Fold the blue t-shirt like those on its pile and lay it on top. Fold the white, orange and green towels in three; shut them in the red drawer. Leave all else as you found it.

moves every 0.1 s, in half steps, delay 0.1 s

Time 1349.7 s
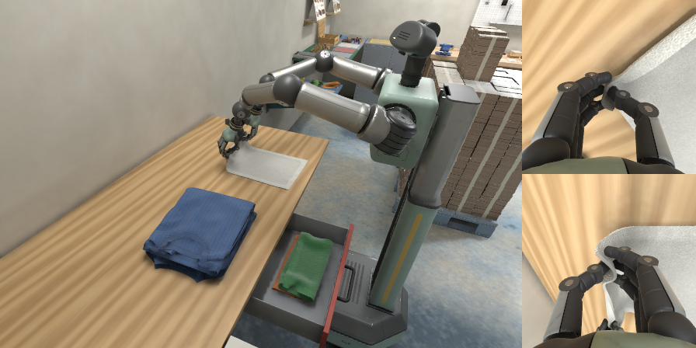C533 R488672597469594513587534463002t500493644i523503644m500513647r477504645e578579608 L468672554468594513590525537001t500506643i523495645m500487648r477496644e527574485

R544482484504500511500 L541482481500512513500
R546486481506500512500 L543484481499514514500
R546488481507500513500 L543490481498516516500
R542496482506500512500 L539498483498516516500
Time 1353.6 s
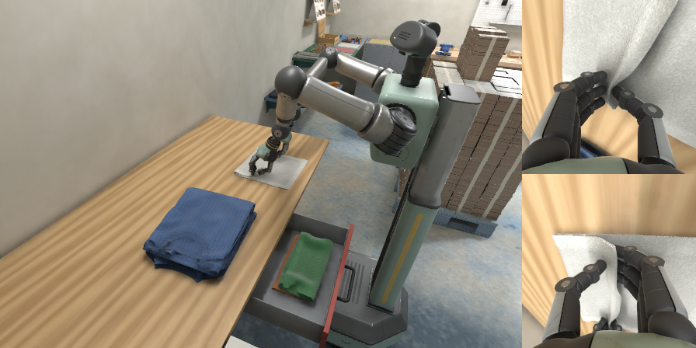C533 R525685581474596511588528463008t500486645i523511646m500512647r477512647e587579621 L503686537463592508590538481008t500514645i523488647m500488646r477488647e528567478

R504500498488500473500t500497500m500503500r500503500 L502500497493494467500i500497500m500496500r500497500e512482520
R504500498490500474500t500497500i500504501m500504500r500504500 L502498497495494468500t500502500i500497500m500496500r500497500e513484526
R504500498488502473500 L502498497495492468500i500496500m500496500r500497500e510490526
R504500498488502473500t500496500i500504500m500504500r500504500 L502500497495492468500t500504500i500496500m500496500r500496500e508500529
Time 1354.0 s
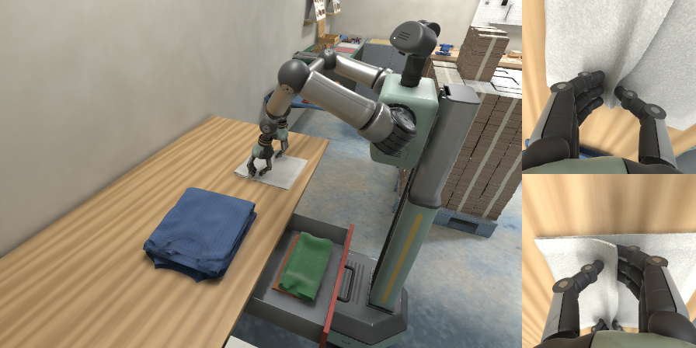C533 R526686581495600502592506461015t500483645i523516647m500515647r477516647e585581619 L503686537486599503598515484015t500518645i523484647m500485646r477484646e530563481

R504500498492500478500t500498500r500502500 L502500497496494473500t500503500
R504500498494500488500t500496500i500504500m500504500r500504500 L505498497497496485500t500504500i500496500m500496500r500496500
R505498497497500495500t500498500i500502500m500502500r500502500 L508498496499494492500i500498500
R507498498500500497500t500495500i500504500m500504500r500504500 L508498499499494494500t500505500i500495500m500495500r500495500
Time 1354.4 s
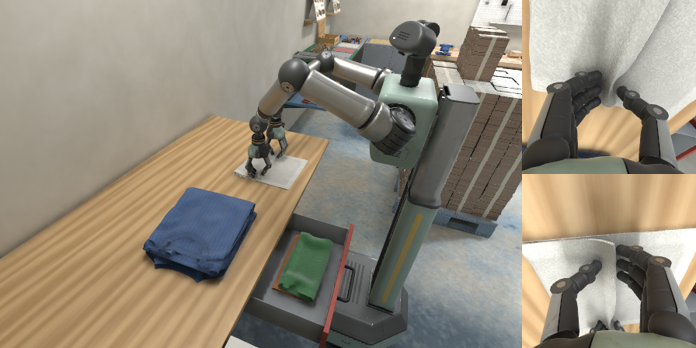C533 R527686580508600496592491461022t500480645i523519647m500519647r477519647e581583615 L504686536502600500599498488023t500521645i523480647m500480646r477480646e531564484

R507498498500500497500t500498500i500502500m500502500r500502500 L508500499499496494500t500503500i500498500m500498500r500498500
R507500498498500496500t500495500i500505500m500505500r500505500 L507500498498496493500t500505500i500495500m500495500r500495500
R507500498498500496500t500498500i500502500m500502500r500502500 L506500499499494492500t500502500i500498500m500498500r500498500
R506500499498500496500t500495500i500505500m500505500r500505500 L507500501501494493500t500505500i500494500m500495500r500495500
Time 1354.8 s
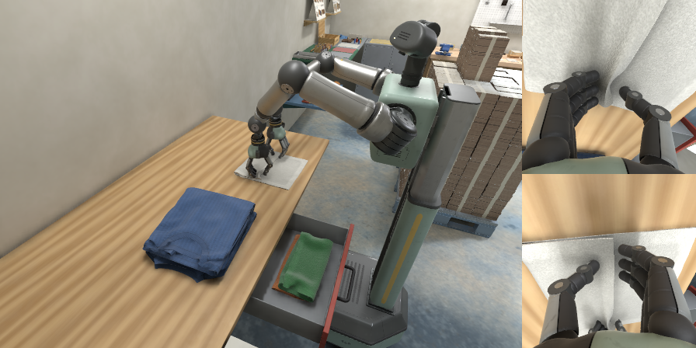C533 R528686580511599495591488461030t500476645i523523647m500523647r477523647e581583614 L505686536508600499599492492032t500525645i523477647m500476646r477476647e530565484

R504498498498500496500 L506500499501496496500r500495500
R504498498 Li500495500m500496500
Rt500497499i500501500m500501500 Li500496500r500497500
Li500496500m500497501r500497500
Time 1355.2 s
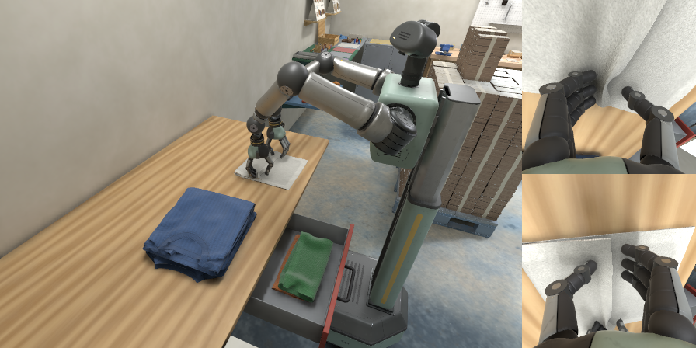C533 R528686580513599494591485461037t500472645i523527647m500527647r477527647e581583613 L506686536510599500599490495039t500529645i523473646m500473646r477472646e530566484

L501500498
R500486500 L501488498499494504500t500499499i500500501m500500501r500501500
R499464502t500500501 L500466500498484512500i500501500m500501500
R500456500 L500456500499476514500t500499500i500503500m500502500r500503500
R503466500502500501500t500501500 L503464500500470513500t500497499i500501499m500502499r500501500e501490483
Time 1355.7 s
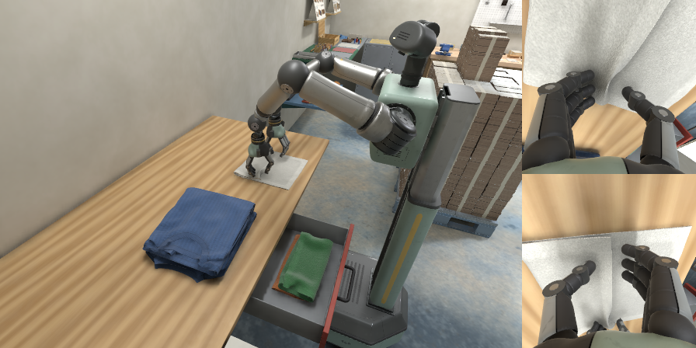C533 R528684580513599494591485461038t500471644i523527647m500527647r477527647e581581614 L506685536508600500600492498040t500529645i523471647m500471647r477471646e531563482

R504482498502500504500t500501500 L503478500499468507500t500500501i500501500e489514478
R504490498 L504486498499466504500t500497500i500501500m500502500r500501500e482526478
R507494498502500504500 L505490497499464502500t500501500m500500501
R510496497 L508492496500462500500
